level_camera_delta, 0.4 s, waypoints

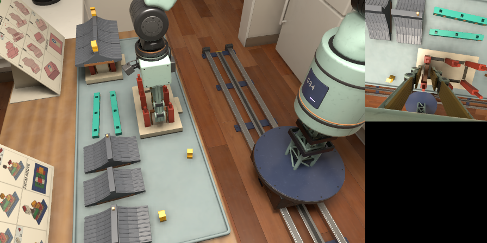R -85 683 624, 0 100 0, -23 0 97, 32. Camera 771, 0 76 65, 100 0 0

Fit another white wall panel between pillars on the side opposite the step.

R500456502500501500500
